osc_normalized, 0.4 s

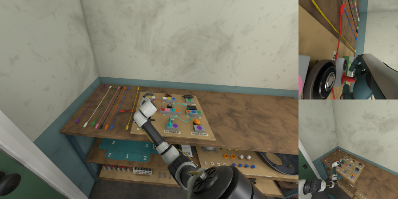R 543 -489 32, 9 -74 -67, 99 9 4, 22, tips 16 22 107, 17 73 107, 6 44 73, -10 41 62, -21 39 58. Base. Head -41 34. Camera 91 -63 561, 59 -54 -60, -65 -76 4

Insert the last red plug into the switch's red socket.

[-0.022, 0.135, 0.319, 0.000, 0.000, 0.000, 0.46, -0.001, 0.014, 0.002, 0.002, -0.017, 0.009, 0.000, 0.000, 0.000, 0.000, 0.000, 0.010, -0.002, 0.001, 0.011, 0.000, 0.000, 0.000, 0.000, 0.000]
